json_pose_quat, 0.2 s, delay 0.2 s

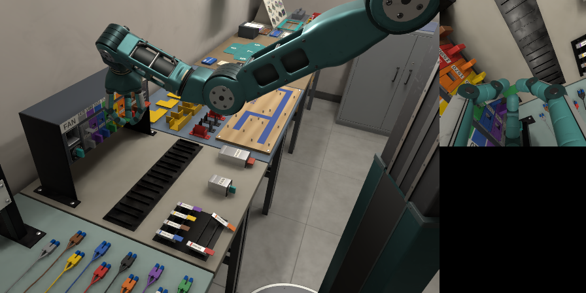R 578 -248 201, 0 -1 -100, -10 99 -1, 13, tips 0 -14 152, 12 7 152, -14 8 152. Base. Camera 395 551 684, -8 -81 -58, -100 4 7
{"arm": {"position": [0.578, -0.248, 0.201], "rotation": [0.001, 0.051, -0.999, 0.003], "gripper": 0.013, "thumb": [0.000, -0.014, 0.152], "index": [0.012, 0.007, 0.152], "middle": [-0.014, 0.008, 0.152]}, "base": [0.000, 0.000, 0.000]}

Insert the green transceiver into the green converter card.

{"arm": {"position": [0.583, -0.251, 0.202], "rotation": [0.001, 0.050, -0.999, 0.003], "gripper": 0.000, "thumb": [0.000, -0.010, 0.150], "index": [0.010, 0.006, 0.151], "middle": [-0.009, 0.003, 0.149]}}
